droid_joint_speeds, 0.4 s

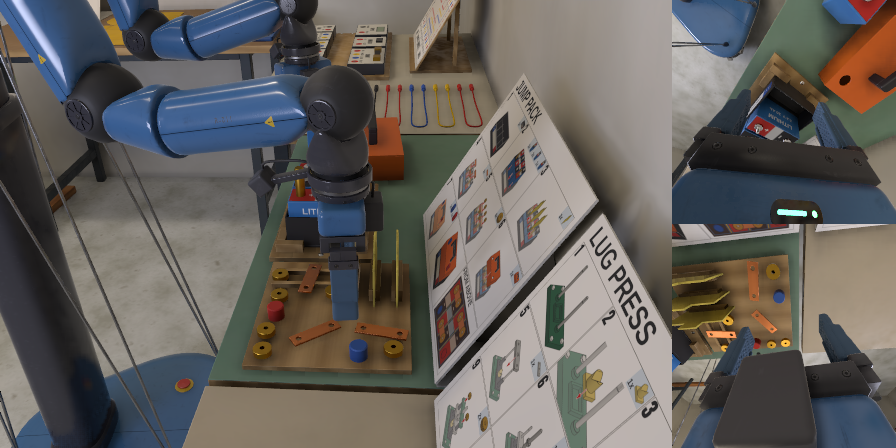R joints 26 20 83 0 -103 -26, 511 -426 133, 0 0 -100, 0 -100 0, 94. L joints -19 6 103 4 -105 -47, 455 68 137, 4 -8 -100, 92 39 0, 88. Torso joints 843. Base. Camera 513 -1028 570, -1 86 -51, 100 -1 -4

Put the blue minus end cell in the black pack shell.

[0.01, 0.00, -0.01, 0.00, 0.01, -0.01, 0.00, 0.40, -0.06, 0.20, -0.08, -0.17, 0.75, 0.02, 0.000, 0.000, -0.001, -0.002]
